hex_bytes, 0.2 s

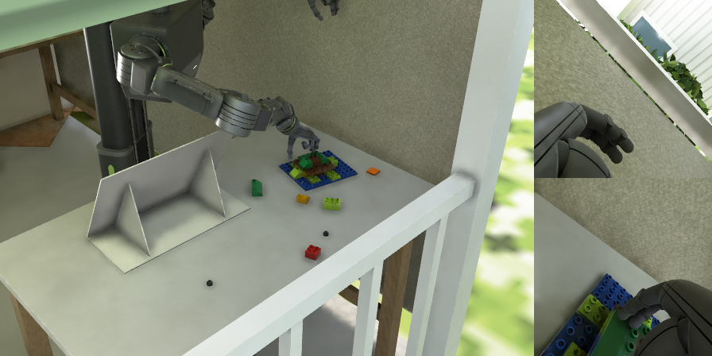R 106 1016 1710, 2 100 1, 87 -2 49, 68, tips 13 -1 104, 20 80 105, 5 79 103, -8 34 55, -18 33 50. L 188 662 1964, 43 87 -25, -74 50 44, 37, tips 12 -15 104, 20 -65 105, 5 -64 105, -8 -34 55, -18 -32 50. Base. Camera 1077, 0 55 84, 100 0 0

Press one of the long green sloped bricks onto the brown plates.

80080982B800800800253800800800800800800800800800800800800800800800800800800800800800887800800800800800800800800800800800800800800800800800800
